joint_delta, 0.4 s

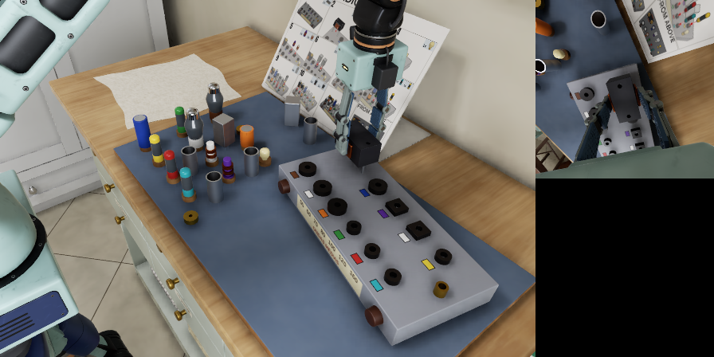R joints 9 44 0 71 1 64 -87, 635 -89 128, 1 1 -100, 98 -21 1, 55. Torso joints 417. Base. Camera 117 -523 600, 44 61 -66, 81 -59 0

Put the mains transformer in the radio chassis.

R500511502517499470501490
